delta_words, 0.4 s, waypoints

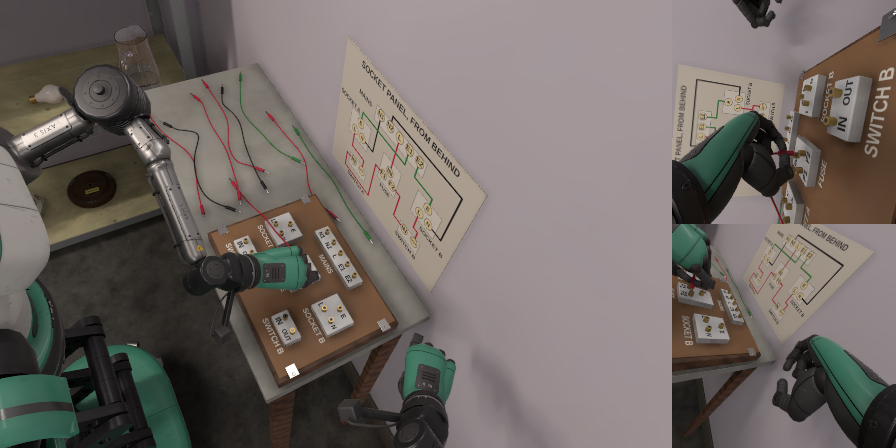R 205 785 263, 9 95 31, 27 -32 91, 5, tips 18 32 106, 18 62 108, 6 43 74, -10 40 66, -22 40 59. L 9 820 458, 24 76 61, -97 21 12, 0, tips 17 -36 107, 19 -54 108, 6 -45 63, -10 -43 56, -22 -42 51. Base. Camera 900, 8 82 57, 99 -10 0

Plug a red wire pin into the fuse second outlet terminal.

R right 0 open 1t500500500i500500500m500501500r500501500l500500500 L left 1 down 4 tipaway 0t502490495i502509493m500501501r500501500l501501501 B500500500
